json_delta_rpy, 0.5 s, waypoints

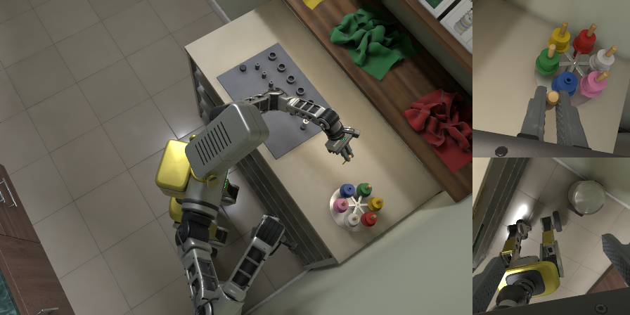R 280 -189 473, 0 0 -100, 0 -100 0, 110. L 552 241 250, 62 -33 -71, -47 -88 0, 13. Base. Camera 217 -345 1666, -7 32 -95, 97 24 1

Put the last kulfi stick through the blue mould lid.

{"right": {"position": {"x": -0.3, "y": -0.3, "z": -0.3}}, "left": {"position": {"x": 33.5, "y": -32.2, "z": -0.2}, "rotation": {"roll": -0.3, "pitch": -0.1, "yaw": -2.5}, "grip": 0.00}, "base": {"forward": -0.1, "left": 0.0, "turn_left": 0.0}}
